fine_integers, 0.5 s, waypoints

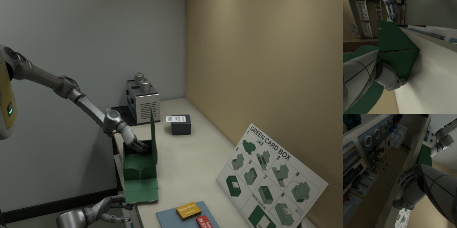R 487 -238 787, 92 -31 -23, 32 95 0, 52, tips 13 17 134, 25 85 136, 7 85 135, -11 86 132. L 647 112 845, 78 -9 -62, 12 99 0, 4, tips 16 -36 134, 24 -56 135, 6 -57 135, -11 -58 132. Base. Camera 376 -1119 1651, 29 85 -43, 95 -32 -1
48735,-23757,78749,2955,17796,-2327,5200,1297,1658,13434,2519,8471,13552,661,8485,13518,-1125,8609,13173,64736,11241,84539,1362,22407,-598,418,1622,-3637,13413,2437,-5622,13544,628,-5729,13454,-1107,-5756,13169,0,0,0

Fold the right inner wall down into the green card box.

49864,-20817,86192,4171,17947,-3188,5305,1294,1708,13379,2470,8437,13560,665,8533,13576,-1162,8654,13103,64692,10981,83475,1508,21938,-696,0,1819,-5911,12596,2206,-4388,13025,561,-5187,13260,-1096,-5361,13029,26,6,3
